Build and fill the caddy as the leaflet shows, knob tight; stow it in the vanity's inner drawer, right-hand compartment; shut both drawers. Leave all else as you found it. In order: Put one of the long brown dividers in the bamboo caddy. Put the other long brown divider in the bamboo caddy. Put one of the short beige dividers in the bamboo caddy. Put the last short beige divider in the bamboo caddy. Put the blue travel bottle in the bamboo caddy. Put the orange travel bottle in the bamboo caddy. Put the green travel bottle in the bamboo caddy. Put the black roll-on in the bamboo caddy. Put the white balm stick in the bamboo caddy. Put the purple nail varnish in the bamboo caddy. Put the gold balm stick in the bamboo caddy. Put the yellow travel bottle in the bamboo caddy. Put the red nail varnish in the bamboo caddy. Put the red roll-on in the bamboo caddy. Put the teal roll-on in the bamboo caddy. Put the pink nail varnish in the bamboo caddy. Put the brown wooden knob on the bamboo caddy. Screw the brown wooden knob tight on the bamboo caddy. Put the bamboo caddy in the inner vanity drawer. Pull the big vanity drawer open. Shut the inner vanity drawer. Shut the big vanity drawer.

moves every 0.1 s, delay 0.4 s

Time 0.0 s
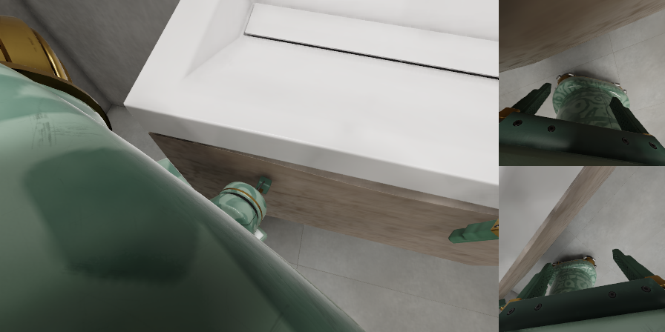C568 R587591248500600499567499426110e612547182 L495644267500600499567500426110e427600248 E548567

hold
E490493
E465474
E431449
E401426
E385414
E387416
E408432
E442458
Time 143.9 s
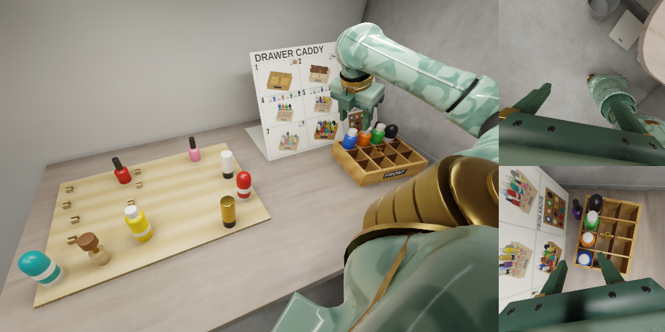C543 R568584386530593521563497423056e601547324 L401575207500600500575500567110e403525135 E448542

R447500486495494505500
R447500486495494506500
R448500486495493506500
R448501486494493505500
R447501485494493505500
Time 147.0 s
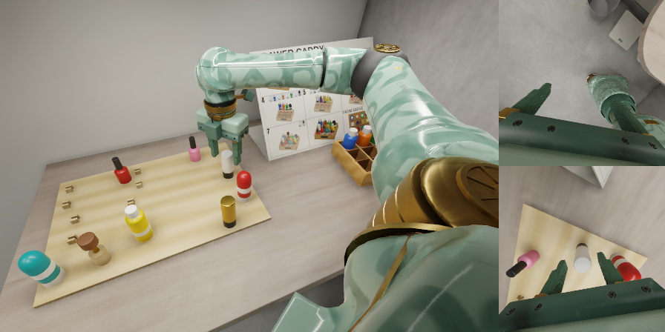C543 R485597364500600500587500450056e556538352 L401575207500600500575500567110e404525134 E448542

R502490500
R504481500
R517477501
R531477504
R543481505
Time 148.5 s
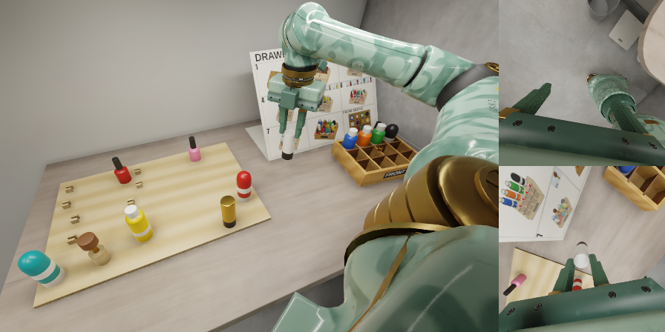C543 R527580370499600500587501450028e588540337 L401575207500600500575500567110e404525134 E448542

R552491506e519492476
R550491506e517486477
R545491505e513489481
R535493503e509491486
R524495502
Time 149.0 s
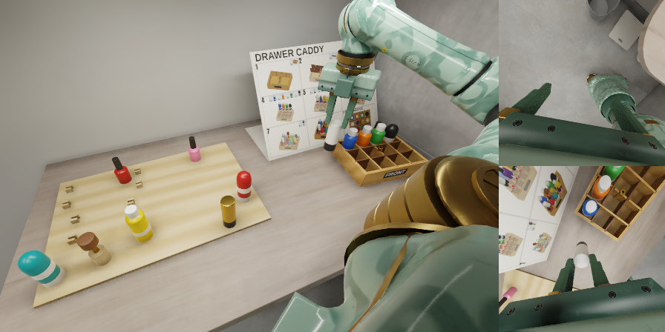C543 R555575373499600500587501450028e601544324 L401575207500600500575500567110e404525134 E448542

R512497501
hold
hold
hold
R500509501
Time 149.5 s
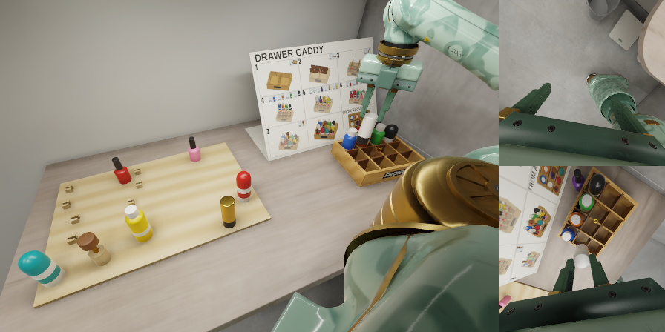C543 R574572375500600500587500450028e607538315 L401575207500600500575500567110e403525135 E448542

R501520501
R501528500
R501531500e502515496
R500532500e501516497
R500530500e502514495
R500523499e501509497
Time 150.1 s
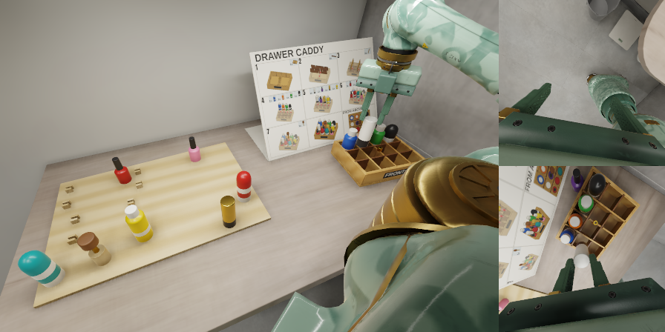C543 R574576375500600500587500450028e608540314 L401575207500600500575500567110e404525135 E448542

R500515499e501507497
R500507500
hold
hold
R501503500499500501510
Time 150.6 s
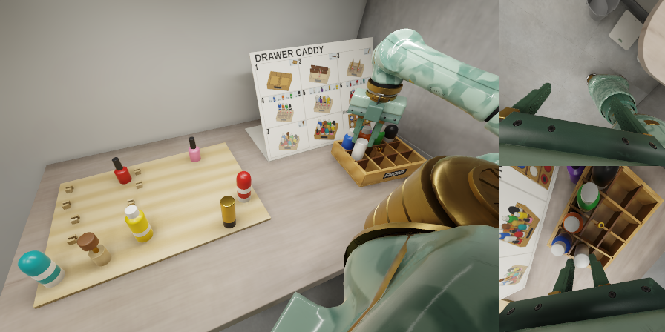C543 R574593375500600500587500450028e609547312 L401575207500600500575500567110e403525134 E448542

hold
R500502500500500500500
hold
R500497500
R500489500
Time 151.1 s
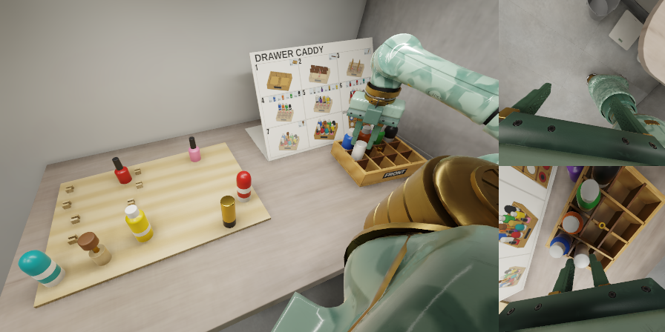C542 R574594375500600500587500450038e609548313 L401575207500600500575500567110e404525135 E448542

R501480500
R502468501501499500500e499490503
R503462504501497500503e498488505
R510472512503491499500e497495506
R517486519504486499500e496506506
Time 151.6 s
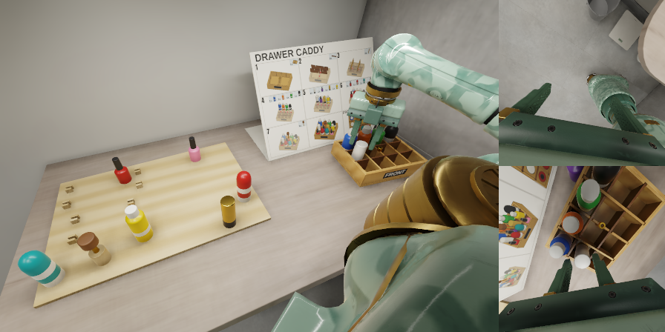C543 R574593375500600500587500450038e609547312 L401575207500600500575500567110e403525134 E448542

R520495523505483499500
R519499524506482499500
R520500524507483499500
R520500524507483499500
R520499524506482499500e493511509 Le500500499
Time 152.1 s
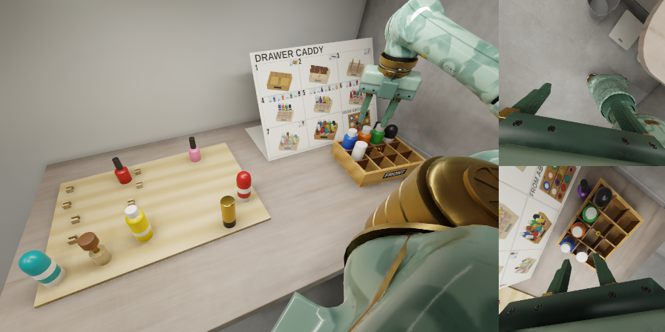C542 R578578380500600504592502461041e607544315 L401575207500600500575500567110e403525135 E448542

R520499523506482499500e492510509
R520500523507483499500e492508510
R519501523507483498500e492505510
R518508522506484498500e492506508
R515515518505487499500
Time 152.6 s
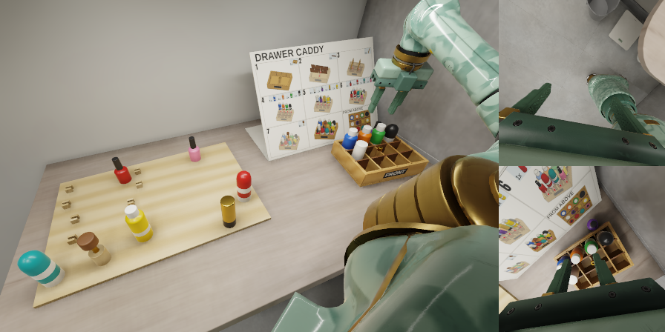C543 R589578393498599515600503494041e604550319 L401574207500600500575500567110e404525134 E448542

R509520511504492499500
R504519504
R501512500
hold
hold
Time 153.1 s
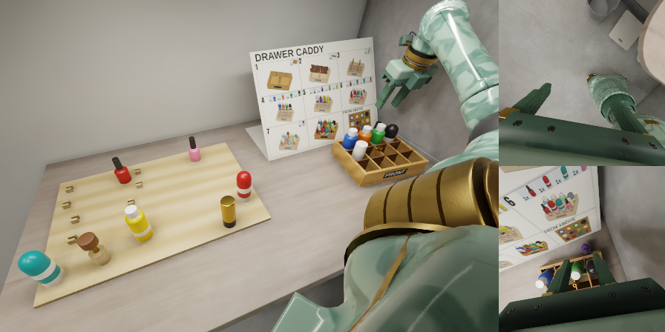C543 R598581405493597524597501524041e600553324 L401575207500600500575500567110e404525134 E448542

hold
R500508499
R500517499
R500523500e500510497
R500524500
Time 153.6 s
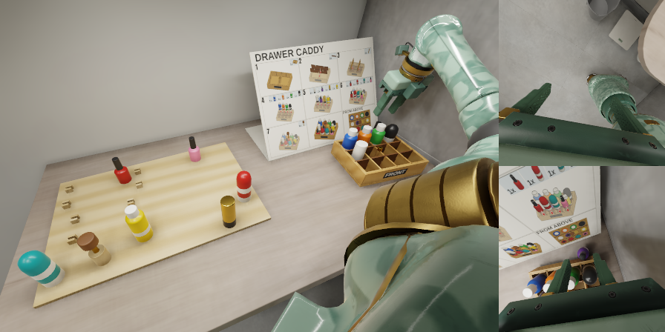C543 R599586406494596525597499526041e600555323 L401575207500600500575500567110e404525135 E448542

R500521500500500501500
R500516499
R500508499500500500500
R500502500
hold
